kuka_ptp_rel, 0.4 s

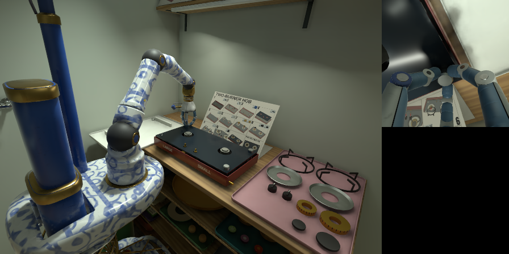R joints -26 37 -11 83 7 60 -18, 563 168 85, 1 -1 -100, 85 53 1, 18, tips 0 -17 145, 16 3 145, -14 12 146. Torso joints 479. Base. Camera -230 -605 527, 67 63 -38, 70 -72 4

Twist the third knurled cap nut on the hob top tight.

PTP_REL {A1 0.50, A2 0.10, A3 0.70, A4 0.24, A5 -0.41, A6 -0.44, A7 -2.32}
GRIP(3.2)
SET_thumb({thumb_x -0.5, thumb_y -7.0, thumb_z 3.9})
SET_index({index_x 8.8, index_y -0.5, index_z 4.9})
SET_middle({middle_x -4.9, middle_y 6.9, middle_z 5.4})
